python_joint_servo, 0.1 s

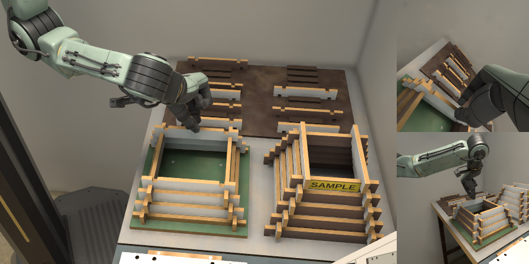R joints 60 -3 107 43 -105 -112, 370 -228 145, 26 -14 -96, 53 85 2, 0, tips 19 42 149, 22 69 151, 8 54 76, -13 51 67. Torso joints 835. Base. Camera 160 -864 818, 22 65 -73, 94 -34 -2
arm.servo_j([1.044, -0.045, 1.863, 0.748, -1.837, -1.958])
arm.gripper.move(0.000)
arm.move_thumb(0.019, 0.042, 0.149)
arm.move_index(0.022, 0.069, 0.151)
arm.move_middle(0.008, 0.054, 0.076)
arm.move_ring(-0.013, 0.051, 0.067)
torso.move(0.835)
base.move(0.000, 0.000, 0.000)

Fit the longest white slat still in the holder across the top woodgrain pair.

arm.servo_j([0.948, -0.064, 1.957, 0.747, -1.843, -1.825])
arm.gripper.move(0.003)
arm.move_thumb(0.019, 0.041, 0.149)
arm.move_index(0.021, 0.072, 0.151)
arm.move_middle(0.008, 0.054, 0.078)
arm.move_ring(-0.013, 0.049, 0.073)
